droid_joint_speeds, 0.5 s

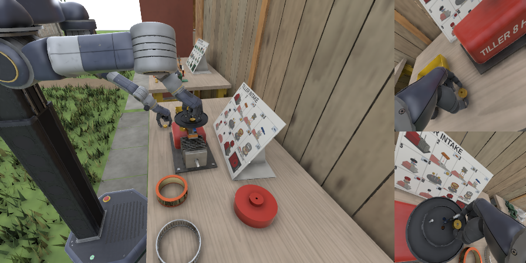R joints 10 93 -112 93 55 -81 113, 503 -26 219, 0 -1 -100, 94 -35 0, 15, tips 13 26 124, 16 67 125, 7 45 63, -10 43 56, -22 42 51. L joints 97 50 -135 101 4 -39 54, 381 268 19, 0 0 -100, -100 0 0, 20, tips 15 -22 125, 16 -72 125, 6 -43 74, -10 -40 66, -21 -40 59. Torso joints 634. Base. Camera 380 -688 606, 18 81 -56, 98 -20 1

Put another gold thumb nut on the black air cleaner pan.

[0.50, 0.20, -0.18, 0.15, 0.14, 1.39, -1.65, 0.91, 0.005, 0.010, 0.002, -0.002, -0.002, 0.002, -0.002, -0.002, 0.022, 0.001, -0.005, 0.020, 0.001, -0.004, 0.016, -0.01, 0.00, 0.01, 0.01, 0.01, -0.01, 0.00, 0.91, 0.000, -0.009, 0.000, 0.000, 0.011, -0.001, 0.000, -0.002, 0.000, 0.000, -0.002, 0.000, 0.000, 0.000, 0.000, -0.006, 0.000, 0.000, 0.000]
